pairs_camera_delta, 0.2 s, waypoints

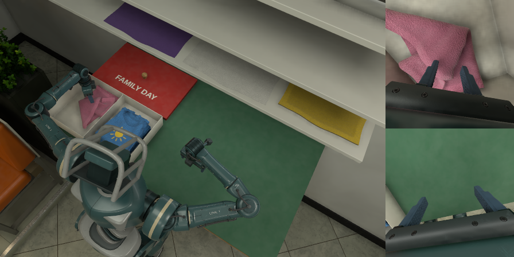R 2 159 1337, -3 41 91, 80 55 -22, 101. L -572 -177 1627, -3 55 83, -30 -80 52, 47. Base. Camera 1420, 5 -49 -87

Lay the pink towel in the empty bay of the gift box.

R: position x=+0 y=+0 z=+0 | L: position x=-1 y=+5 z=+12 rotation rx=-2.0 ry=+0.5 rz=-0.4 | base forward=+0 left=+0 turn_left=+0.0
